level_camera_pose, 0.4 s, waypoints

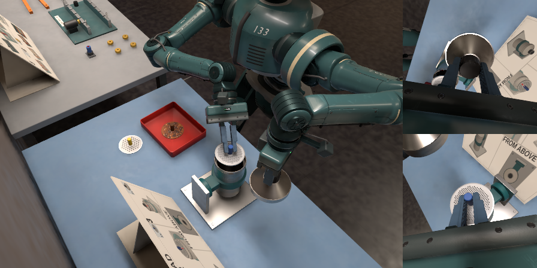R 80 721 564, 11 65 -75, -99 0 -14, 13. L 167 643 428, 1 100 0, -57 0 -82, 35. Base. Camera 928, 0 76 65, 100 0 0
R520680391511565425401500486013 L542661357501600500443500418035 B500500500

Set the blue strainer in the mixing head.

R520688390511564424401500486001 L542661357501600500443500418000
